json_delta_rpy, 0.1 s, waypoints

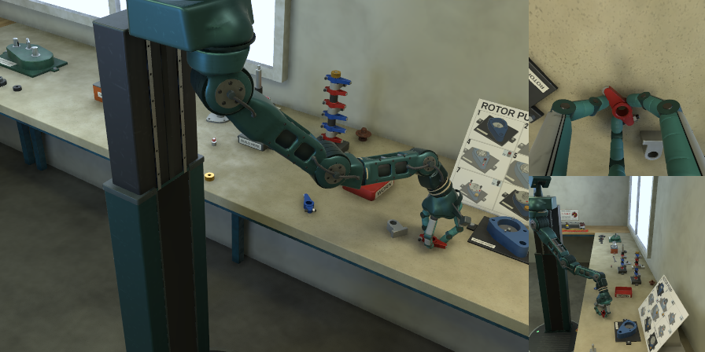R 437 447 16, 0 0 -100, -89 -46 0, 30, tips 0 -22 150, 22 13 151, -20 11 151. Base. Camera 784 -917 1037, -46 71 -53, 83 56 2

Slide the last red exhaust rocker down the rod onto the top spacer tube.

{"arm": {"position": {"x": 0.0, "y": 0.0, "z": 0.3}, "grip": 0.10, "thumb": {"thumb_x": 0.0, "thumb_y": 2.2, "thumb_z": -1.1}, "index": {"index_x": -12.2, "index_y": -7.1, "index_z": -5.1}, "middle": {"middle_x": 10.0, "middle_y": -4.5, "middle_z": -4.0}}, "base": {"forward": 0.6, "left": 0.0, "turn_left": 0.0}}
